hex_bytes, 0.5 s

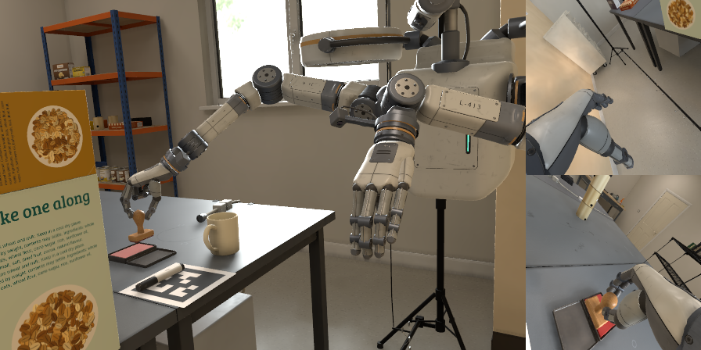R -334 275 1113, -26 97 -3, -96 -26 -13, 23, tips 15 25 124, 23 64 125, 6 63 125, -10 43 56, -22 42 51. L 150 215 641, 0 100 0, 54 0 84, 96, tips 15 12 123, 21 -106 124, 4 -106 125, -13 -107 122, -28 -104 102. Camera 1136, -1 17 98, 100 7 0

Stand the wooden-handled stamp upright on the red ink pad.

6A890C96780C8017FBE9A7EC7C181980381B80380382380C800800800800800800800800800800800800000800800800800800800800800800800800800800800800
